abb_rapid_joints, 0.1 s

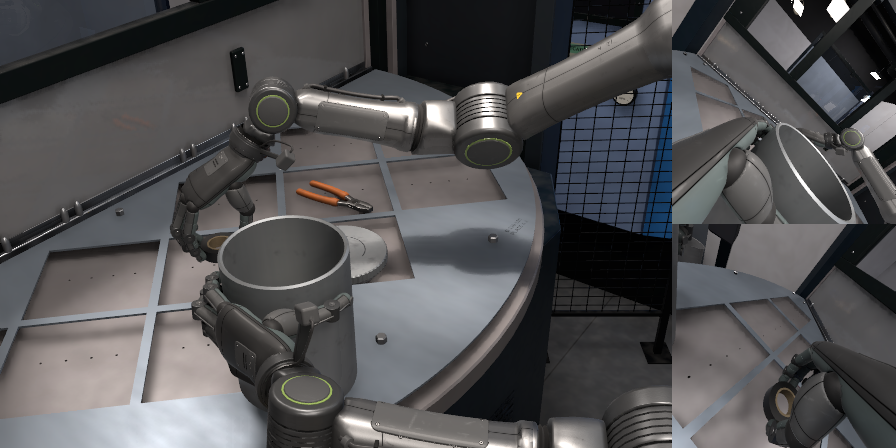R joints 42 32 61 37 -69 -19, 821 -451 92, 1 -5 -100, 97 25 0, 54, tips 17 20 148, 25 91 149, 5 93 149, -15 86 145, -32 89 130. L joints 46 -8 52 77 -60 4, 720 -181 188, -40 -90 -17, -91 41 0, 114, tips 18 25 139, 24 -145 135, 4 -144 136, -15 -142 134, -34 -135 114. Torso joints 883. Camera 690 589 758, -5 -85 -53, -99 9 -6
T_ROB_R: MoveAbsJ [41.6,31.7,61.4,37.0,-68.6,-18.6], vmax, fine, tool0;
T_ROB_R: g_MoveTo 53.7;
T_ROB_R: Set_thumb [17.4,20.3,147.8];
T_ROB_R: Set_index [25.2,90.8,149.0];
T_ROB_R: Set_middle [4.6,92.9,149.1];
T_ROB_R: Set_ring [-14.5,86.2,144.6];
T_ROB_R: Set_little [-32.5,88.9,129.6];
T_ROB_L: MoveAbsJ [45.8,-7.9,52.3,76.9,-60.5,4.4], vmax, fine, tool0;
T_ROB_L: g_MoveTo 114.2;
T_ROB_L: Set_thumb [18.2,24.8,139.4];
T_ROB_L: Set_index [24.4,-144.6,134.6];
T_ROB_L: Set_middle [4.4,-144.3,136.0];
T_ROB_L: Set_ring [-14.8,-142.0,133.8];
T_ROB_L: Set_little [-33.7,-134.8,114.0];
Set_torso [882.9];

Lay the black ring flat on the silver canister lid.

T_ROB_R: MoveAbsJ [33.4,35.9,75.0,43.2,-73.3,-18.6], vmax, fine, tool0;
T_ROB_R: g_MoveTo 38.9;
T_ROB_R: Set_thumb [17.8,33.2,145.8];
T_ROB_R: Set_index [25.0,83.5,148.1];
T_ROB_R: Set_middle [4.8,87.2,148.1];
T_ROB_R: Set_ring [-14.6,86.1,144.6];
T_ROB_R: Set_little [-32.5,88.7,129.6];
T_ROB_L: MoveAbsJ [45.7,-8.0,52.4,76.8,-60.9,4.5], vmax, fine, tool0;
T_ROB_L: Set_thumb [18.1,19.7,141.5];
T_ROB_L: Set_index [24.4,-137.5,138.0];
T_ROB_L: Set_middle [4.4,-140.1,137.4];
T_ROB_L: Set_ring [-14.8,-140.3,134.6];
T_ROB_L: Set_little [-33.7,-134.8,114.1];
